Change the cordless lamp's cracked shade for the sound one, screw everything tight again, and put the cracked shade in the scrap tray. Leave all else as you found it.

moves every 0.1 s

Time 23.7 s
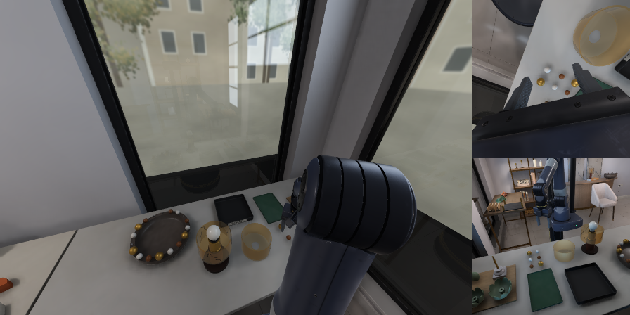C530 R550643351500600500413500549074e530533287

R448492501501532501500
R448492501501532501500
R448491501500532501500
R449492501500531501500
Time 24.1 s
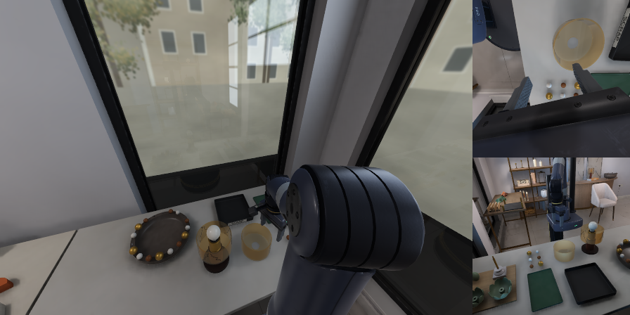C530 R527640351500600501446500584074e525532281

R448492501500531501500
R448492501500531501500
R449492502501531501500
R448491502501532501500
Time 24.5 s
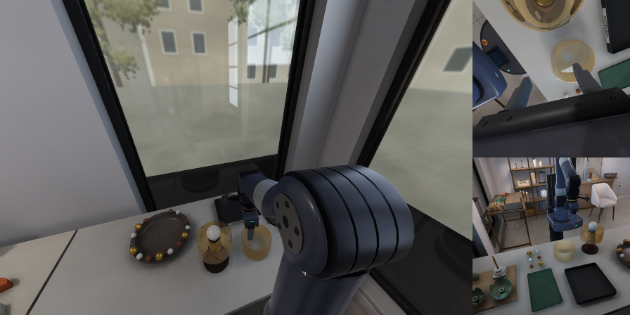C530 R504636351501600501491499600074e522532280

R448491502500532501500
R450492502500531501500
R450492502500531501500
R451492501500531501500
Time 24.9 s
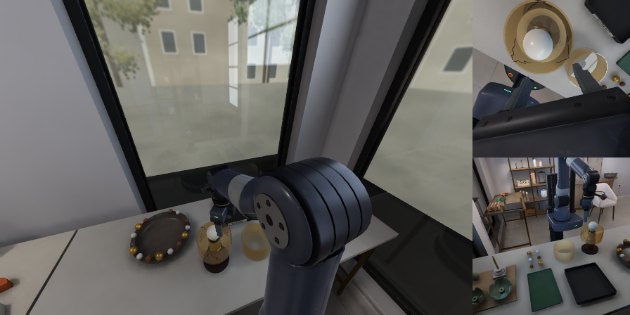C530 R482633351501600501537499593074e517533284

R461494501500531501500
R473496501500530501500
R486497501500519501500
R496499500
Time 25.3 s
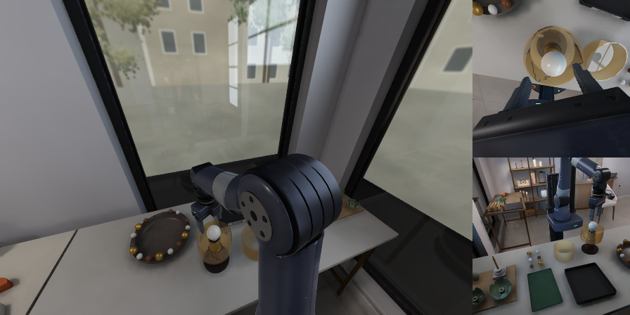C530 R472631351501600500566499575074e513534287

hold
hold
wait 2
R502499500
hold
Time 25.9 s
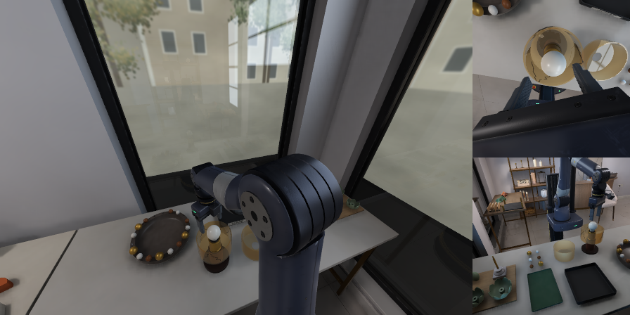C530 R472631351501600500566500575074e513534287

hold
hold
R503512500500501500500
R505526501500503500500
R504536501500504500500
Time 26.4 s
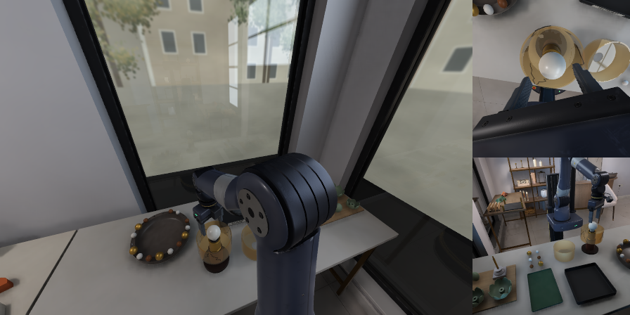C530 R473637351501600500568500574074e512535289

R502540501501503500500
R501534500501502500500
R500522499500502500500
R500511499
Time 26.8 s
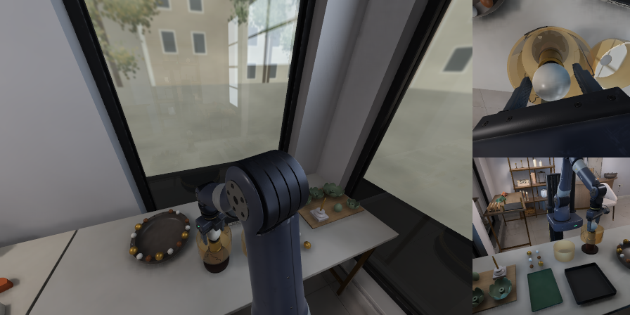C530 R473651351501600500571499571074e508537296

hold
hold
R501499500500500501475
hold
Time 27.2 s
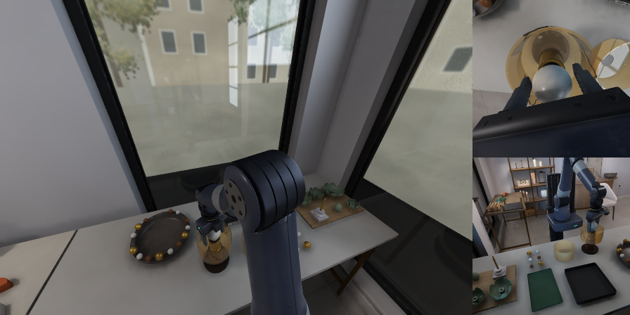C530 R473652351501600500571499570071e508537297

R501500500500500500500
hold
hold
hold
R500500499500500500493
R500500499500500500504
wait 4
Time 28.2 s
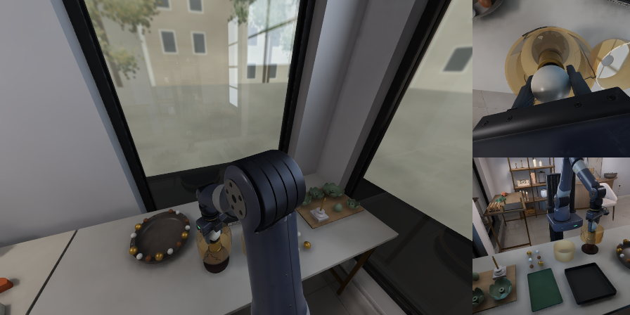C530 R473652352501600500571499570054e507537297

R500500499500492500500
R500499499500483500500
R500499499500474500500
R500499499500465500500
